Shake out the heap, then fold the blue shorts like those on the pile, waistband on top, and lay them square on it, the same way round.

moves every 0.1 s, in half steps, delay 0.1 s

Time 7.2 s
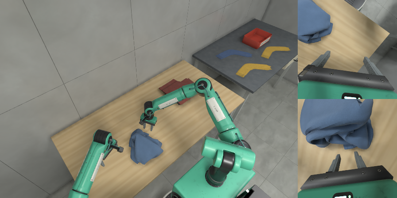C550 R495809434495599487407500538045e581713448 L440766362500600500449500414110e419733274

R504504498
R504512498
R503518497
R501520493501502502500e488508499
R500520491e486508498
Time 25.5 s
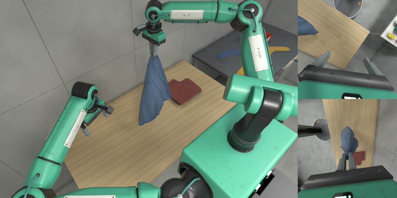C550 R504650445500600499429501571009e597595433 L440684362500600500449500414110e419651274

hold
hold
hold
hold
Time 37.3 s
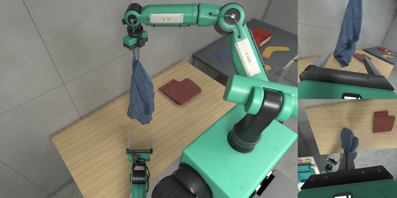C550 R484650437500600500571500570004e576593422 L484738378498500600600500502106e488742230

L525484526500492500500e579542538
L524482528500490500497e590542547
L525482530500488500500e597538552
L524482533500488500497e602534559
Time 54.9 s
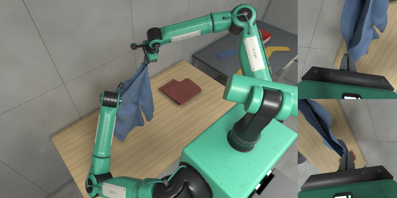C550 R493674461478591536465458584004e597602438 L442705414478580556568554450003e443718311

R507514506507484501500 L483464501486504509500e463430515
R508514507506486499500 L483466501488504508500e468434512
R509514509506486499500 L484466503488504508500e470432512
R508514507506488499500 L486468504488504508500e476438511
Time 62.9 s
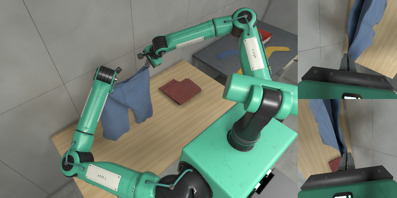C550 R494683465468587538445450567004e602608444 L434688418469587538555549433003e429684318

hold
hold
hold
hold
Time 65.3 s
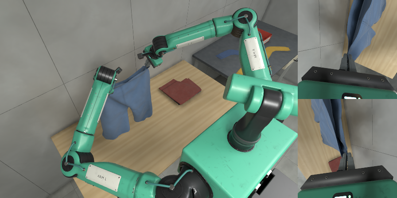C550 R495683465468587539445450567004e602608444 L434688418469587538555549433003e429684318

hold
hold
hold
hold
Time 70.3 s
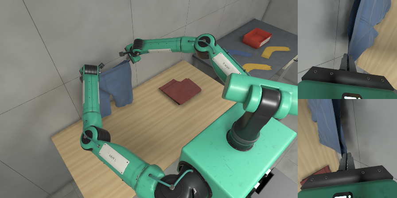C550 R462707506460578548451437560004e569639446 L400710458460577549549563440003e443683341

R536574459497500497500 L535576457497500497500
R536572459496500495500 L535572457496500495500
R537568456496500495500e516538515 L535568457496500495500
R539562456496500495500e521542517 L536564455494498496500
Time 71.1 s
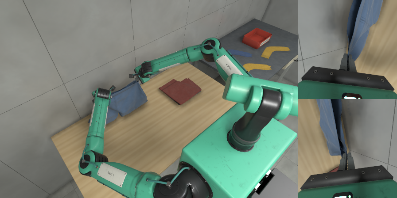C550 R477737488463582543448443564004e580649452 L415741440463582543552557437003e439704323

R543558449493500494500e521548512 L542558448495500494500
R545558449493500494500 L544558447494500496500
R546558448496500495500 L546558446494500496500
R545558449496500495500 L546558446493500494500
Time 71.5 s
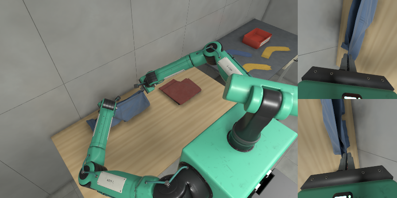C550 R486750477467586539445449566004e585656455 L424755429467585540555552435003e439711314

R544558447493500494500 L543558445493500494500
R542556448493500494500 L542558448494500496500e512534468
R543558449496500495500 L542558448494500496500
R544556451496500495500e504530500 L543556449496500495500
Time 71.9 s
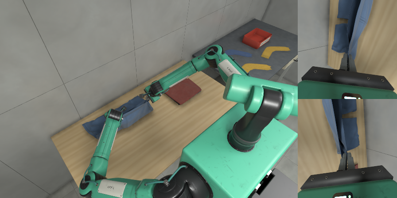C550 R495763466470589536444454568004e588662456 L433768418470588536556547432003e441718305

R544558451496500495500e499530498 L541556450496500495500
R540556453496500495500 L539558451494500496500
R539558451496500495500 L539558451
R540558453496500495500e519560498 L542556452497500497500
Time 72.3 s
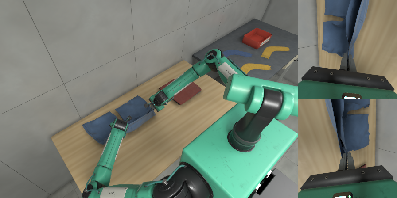C550 R503776456473590533442457570003e590669456 L442781407473590533558543430003e443723297

R543556454e522564496 L542556452496500495500
R543554454497500497500 L540554453496500495500
R539550456497500497500 L538550454497500497500
R538550454496500495500 L539550451495500498500
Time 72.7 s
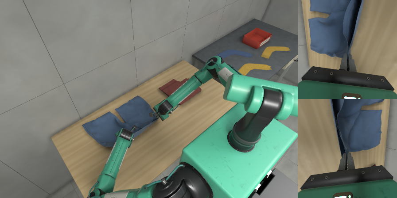C550 R512788446475592530442461571003e594680455 L450793397475592531559539429003e446728290

R540548453496500495500 L539548451495500498500
R538544454497500497500 L538544454497500497500
R540542453497498497500 L538542454497500497500
R541540455497500497500e500530491 L539540451496500495500
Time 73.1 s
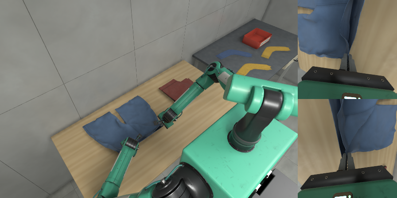C550 R520799436477593527441464572003e596688453 L458804387477593528559536428003e449732284

R539538456497500497500 L537538452497500497500
R538536454497500497500 L538536454497500497500
R541532455498500496500 L540530453497500497500
R539526456498500496500 L538524454
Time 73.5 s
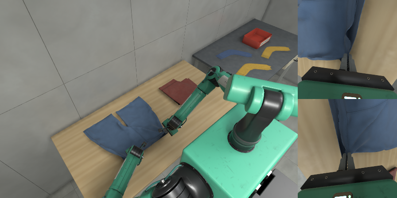C550 R528808426479595525440468573003e598695452 L466813377479595525560533427003e452735278

R539522456 L538522454497500499500
R539518456e507522492 L536518455
R538514454e507518492 L537514456e487488491
R534510460 L535510457e462466513
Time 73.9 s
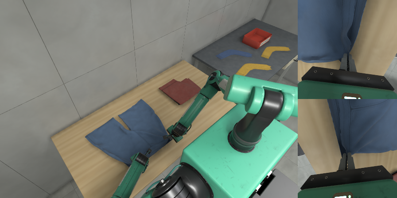C550 R536813416480595524440469573003e601701450 L474818368480595524560531427003e455737272

R521504475 L519504474e466470518
Le485488511
hold
hold
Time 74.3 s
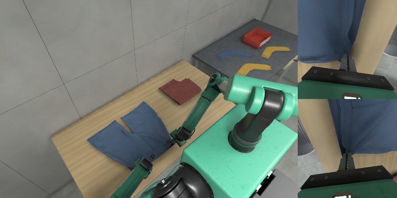C550 R540815411480595524440469573003e602704449 L479820362480595524560531427003e449732274

hold
hold
hold
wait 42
R502498499500500500519 L501496497500500500518
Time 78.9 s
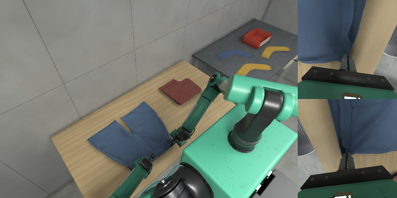C550 R540815411480595524440469573003e602704449 L479820362480595524560531427003e449732274

R502500499500500500540 L501494497500500500540
R505500496500500500528 L503492497
R506500493500500500518 L505492496500500500528
R507498492 L507492492e495494503
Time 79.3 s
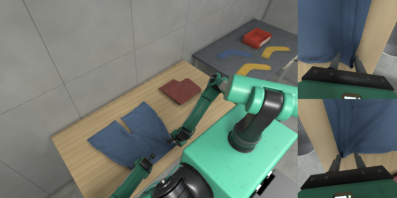C550 R541815411480595524440469573053e602704449 L479819362480595524560531427053e449732273

R508496490 L508488490e491490504
R508486490497500499500 L510480489499500498500e487488501
R508474490496500495500 L511472486497500497500
R509462487493498494500 L510464484493500494500
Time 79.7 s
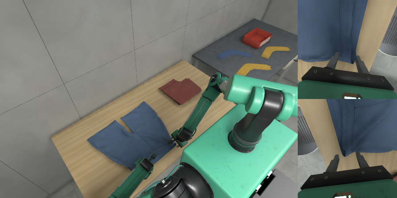C550 R542813409481596523439470574055e603704449 L481816360481595523561530426054e447730273

R512456483493498494500 L510456484492500493500
R511452486492500493500 L508450483490498493500
R508448488492498493500e496458515 L505446487490498493500
R499444489492492493500 L498442492494492492500
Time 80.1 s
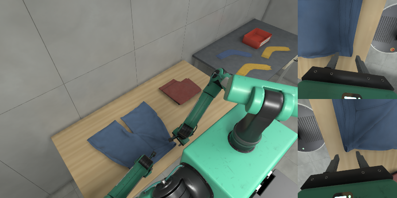C550 R544804406486597517438478575055e604698452 L483806357485597517563523425054e444727272

R496442491494486492500 L492440493497486493500
R492442488494482492500 L486440493497482495500
R489442485495482494500 L481440498496482495500
R485444483495482494500e470452507 L475440498495482494500
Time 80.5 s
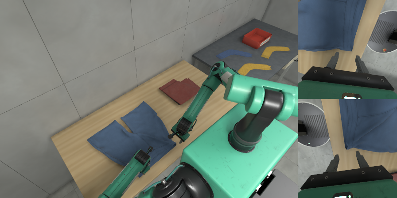C550 R543791404490599511429485568055e602688455 L480793356489598513571517432054e440722270

R483446482497482493500 L471442500497482493500
R482448480497484493500 L468444502497482495500
R482452480495484494500 L464448503496484495500
R482458480496486495500 L465454505497486497500
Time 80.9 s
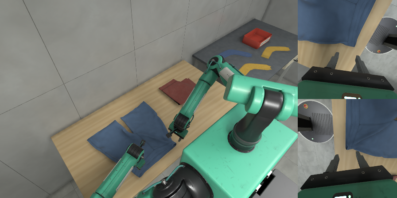C550 R539780400494600507420491559055e596678456 L474781356492599509580512441054e437716269

R483464482496488495500 L467460509498488496500
R485470483497490495500 L468466508498490496500
R489476485498492496500e474476497 L473472508499492498500
R494486492499494498500e484482499 L486484504499494498500
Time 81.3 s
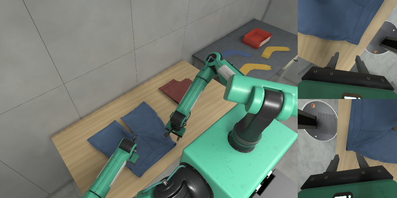C550 R535773396497600504415495552055e590672455 L466773358494600507585509448054e434712269

Re496494500
L502498499
hold
hold
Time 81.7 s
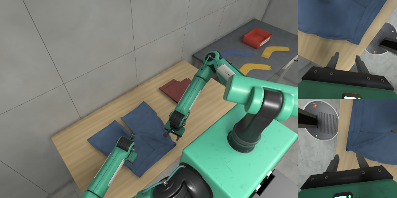C550 R535772396497600504414496550055e588670455 L465772358495600507586508450054e433711269

hold
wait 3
R496492491500496500500 L489492501500496500500
R488484484500490500500 L476482500500490500500
R481480478500486500500 L464476499500486500500
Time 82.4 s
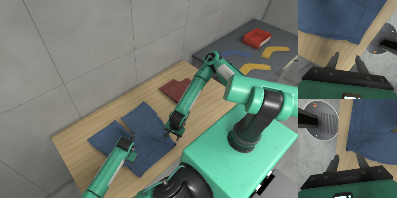C550 R534771395497600504413496549055e587670455 L464771358495600507587508451054e433711269

R478478475499486498500 L458474500499484498500
R476476472499484498500 L453472499499482498500
R474472468498480501497 L447468500497480499500
R471470465498478501500 L446466503497478499500
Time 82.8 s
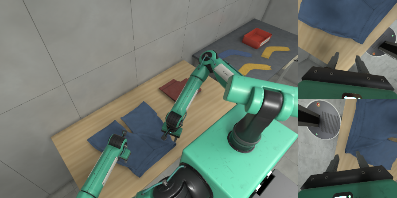C550 R529767390498600503408497539055e581668453 L455766358495600506592507462054e431707267

R469470461499478498500 L444464504499476498497
R465470459499476498500 L441464505499476498500
R465468457499476498500e449478475 L439464506498474496500
R462468456499476498500e448476473 L441466510498472496500
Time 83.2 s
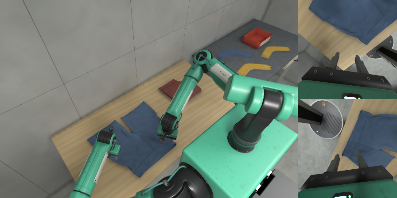C550 R522761382498600502403498523052e571664449 L442759359496600503597505478051e429703266

R461468454497474499500e450482472 L443466511497472499500
R461468454497472499500e453484471 L445466514497472499500e495496513
R460468452498472501497 L449466519499472498500e492490526
R459470450500472500500 L451470523499472498500
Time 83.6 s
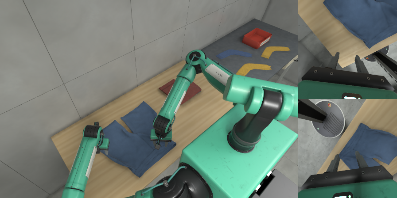C550 R512754373499600500400499504052e560659442 L429752362498600501600502499051e428700268

R459472449499472498500 L454472524497470499497
R459472449499470498500 L457474526497470499500
R459474449498470501500 L461474529500472500500
R459474449499472503500 L462476528501472502500
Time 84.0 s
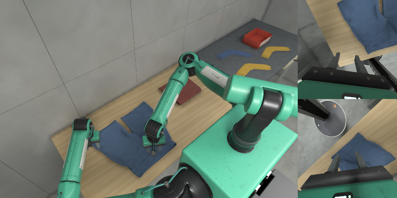C550 R503748362501600500402501482049e549657434 L418746367500600500598500521048e426698275

R461476450501472502500 L464478528501472502500
R461476450500472500500 L466480527500474500500
R461478450500474500497 L466480527500474500500
R465480452500476500497 L471482527501474502500
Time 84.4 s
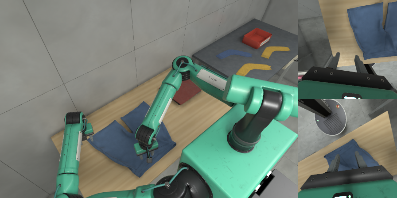C550 R493743351500600500408500461049e540656425 L409742373500600500591500541048e426697282

R466482456498476501500 L473484528501476502500
R469484457498476501500 L476486524499478503500
R473486460501478502500 L480486523499480503497
R473488462501482502500 L483490521500482500500
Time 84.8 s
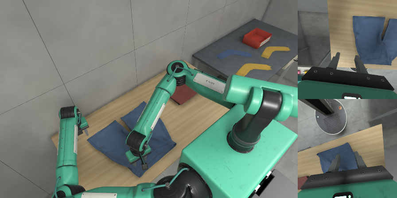C550 R485739341501600499416500445046e533656416 L402739379500600500582500557048e426696290

R475488465500484500500 L484490518500484500500
R480490472500486500500 L488492517501486502500
R485492478499488503500 L491494515501488502500
R493494485499492503500
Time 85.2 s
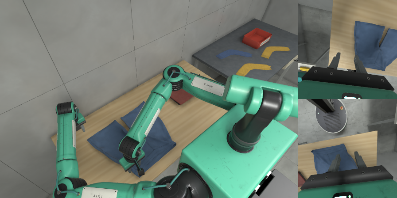C550 R479737334501600500424501435046e528656408 L398737383500600500575500567045e426695295

hold
R504498500500500500500 L504496500
hold
hold
hold
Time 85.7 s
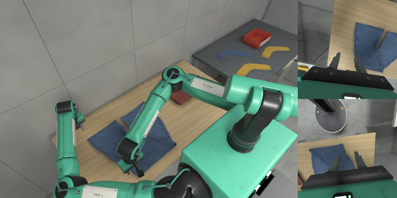C550 R478737332500600500426500432046e528657407 L397737384499600500573501569045e426695297

hold
L504496500
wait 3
R502498499 B503498500
B512493500
B524485500
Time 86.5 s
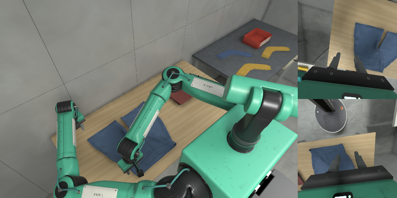C550 R478737333500600500426500432046e528657407 L397737385499600500573500569045e426694297

B534479500
B540476500
B540476500
B533480500
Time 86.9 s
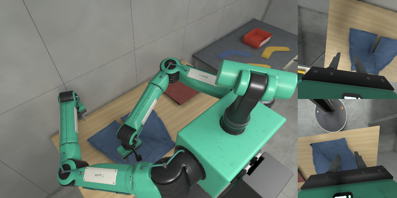C550 R475737352500600499426500432046e526657423 L395737404499600499573501569045e424694313

B522486500
B510494500
hold
hold
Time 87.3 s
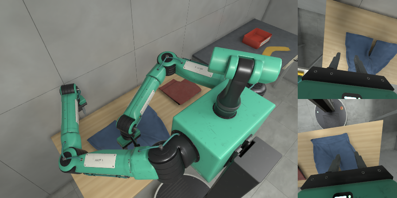C550 R474737361500600499426500432046e523656434 L394737413499600499573501569045e422694324

hold
hold
hold
hold
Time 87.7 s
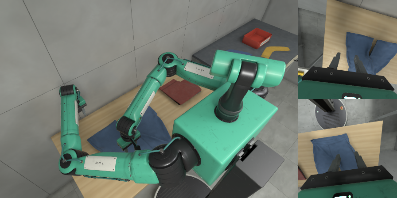C550 R474737360500600500426500432046e524657434 L394737412500600500573501569045e422694324

hold
hold
hold
hold
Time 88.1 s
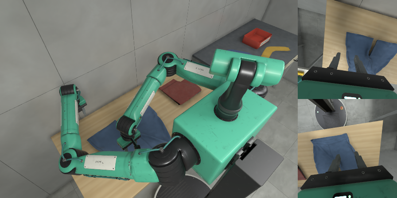C550 R474737360500600500426500432046e523657435 L394737412499600500573501569045e422694324

R503504503 L503502503
R503512503e500516500 L503510503e501512506
R504520500e500526500 L504520500e501524506
R504528498e500534500 L504528498e501534506
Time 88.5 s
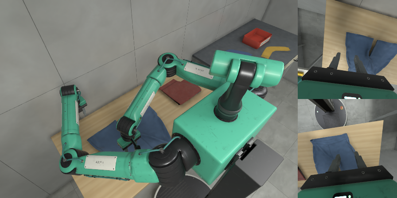C550 R474739360500600500426500432046e524658435 L394739412499600500573501569045e422695324

R502536499e500542500 L503534497e501538506
R502546499e500548500 L504544498e503544505
R504548500e499548498 L503548501e503544505
R504548500e500548500 L504548500e503544505
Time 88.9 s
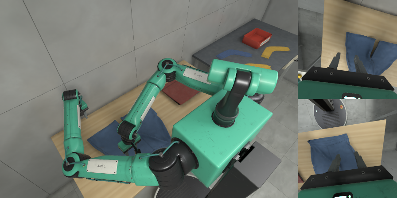C550 R473748360500600500426500432046e523666434 L394748412500600500573501569045e422704324

R504540500e500544500 L504538498e501540506
R504534498e500540500 L504534498e501538506
R504534498e500540500 L504534498e501538506
R504534498e500540500 L504534498e501538506
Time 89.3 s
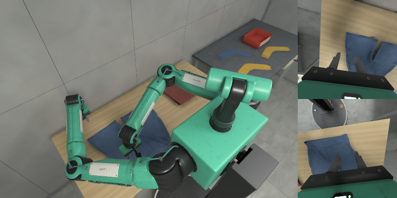C550 R474757360500600500426500432046e523675434 L394757412500600500573501569045e422713324

R503538501e500542500 L503536501e501538506
R503538501e500544500 L503536501e501540506
R503540501e500546500 L504540500e501542506
R504538500e500544500 L504538498e501542506
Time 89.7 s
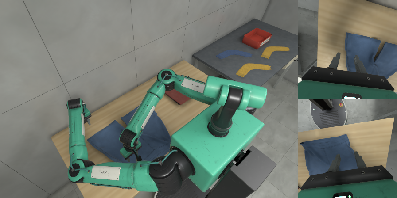C550 R474766360500600500426500432046e523684434 L394766412499600500573501569045e422721324

R504540498e500544500 L504538498e501542506
R504538498e500544500 L502536499e501542506
R502540499e500544500 L502538499e501542506
R503540501e500544500 L503540501e501542506
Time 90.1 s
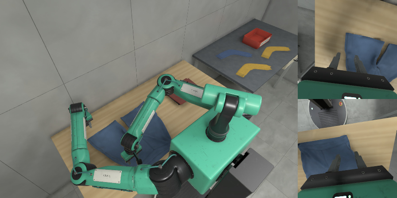C550 R474775360500600500426500432046e523693434 L393775412499600500573501569045e422730324

R503544501e500546500 L504542500e501544506
R504542500e500548500 L504540500e501544506
R504540498e500548500 L504540498e503544505
R502534499e500540500 L502534499e501538506
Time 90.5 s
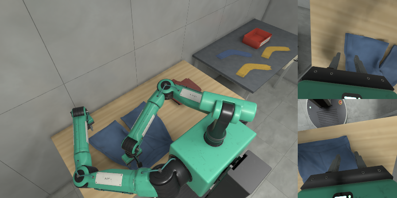C550 R474784360500600500426500432046e523702434 L394784412499600500573501569045e422740324

R502536499e500540500 L504536498e500538504
R504538500e500544500 L504538498e500540504
R504540500e500544500 L503540501e501542506
R503538501e500544500 L503536501e501542506
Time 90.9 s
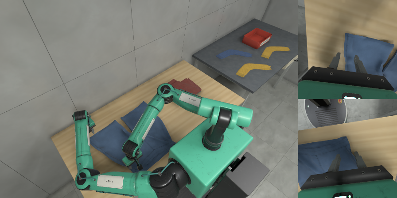C550 R474793360500600500426500432046e523711434 L394793412499600500573501569045e422748324

R502530499e500540500 L502528499e501540506
R502520499e500530500 L502518499e500530504
R502510499 L504508500
hold
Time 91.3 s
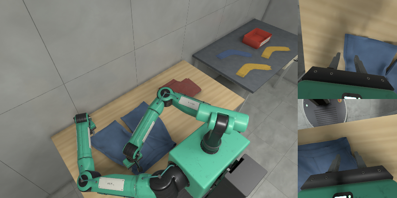C550 R474799360500600500426500432046e524719435 L393799412499600500573501569045e422756324

hold
hold
L502500499
hold
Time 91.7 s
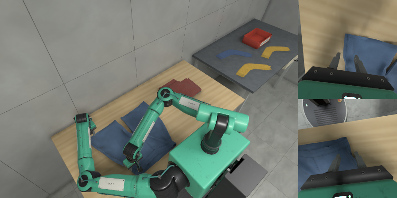C550 R474799360500600500426500432046e524719434 L394799412499600500573501569045e422757324

R504502500 L502502499
R504510500 L502510499
R504518498 L502518499
R502526499 L501524497
